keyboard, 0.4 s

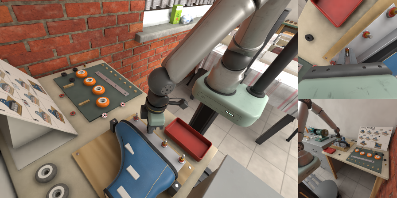R 69 455 318, 0 100 0, 12 0 -99, 11. Base. Camera 526, 10 69 72, 99 -14 0

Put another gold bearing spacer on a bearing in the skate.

> f1 z11
